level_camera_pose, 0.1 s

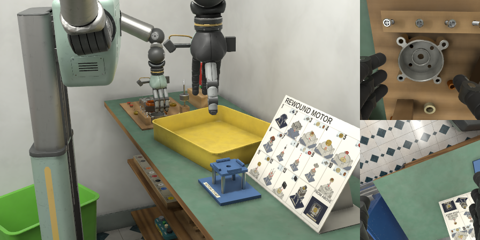R 55 300 1026, 0 100 0, -6 0 100, 126, tips 0 -75 145, 23 74 147, 0 74 147, -23 74 147. L -114 648 2103, 0 100 0, -29 0 96, 85, tips 0 53 145, 23 -50 147, 0 -50 147, -23 -50 147. Base. Camera 1528, -1 32 95, 100 3 0
R514575507500600500494500600126t500500500i500500500m500500500r500500500 L471662776500600500471500596085t500500500i500500500m500500500r500500500 B500500500

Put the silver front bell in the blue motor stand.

L469662775500600500471500596085
